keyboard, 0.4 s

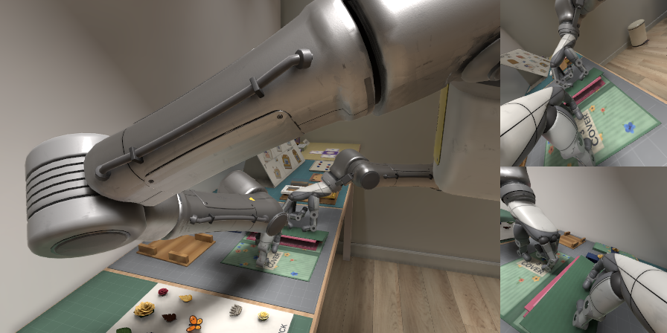R 114 408 808, -24 93 -28, -94 -14 32, 12, tips 16 31 122, 18 71 124, 7 47 80, -11 43 71. L 33 420 688, 0 100 2, -40 2 -92, 24, tips 15 -23 122, 17 -79 124, 7 -47 80, -11 -43 71. Camera 426, -1 27 96, 100 4 0

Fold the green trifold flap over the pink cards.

R> d1 f1 w1 e1
